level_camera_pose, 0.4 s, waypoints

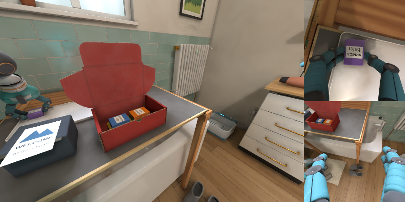R 422 45 255, -60 63 49, 63 0 77, 126, tips 0 -75 146, 12 74 147, -12 74 147. L -507 243 370, -33 89 32, 70 0 71, 44, tips 0 30 145, 12 -29 147, -12 -33 146. Base. Head 4 27. Camera 281, 0 46 89, 100 0 0
R606511314440563549563500577126t500500500i500500500m500500500 L373561342467589532570500571044t500500500i500500500m500500500 B500500500 E500500

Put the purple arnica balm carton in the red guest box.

R605511314 L374558342467588533571500570026t500492498i500510498m500507499
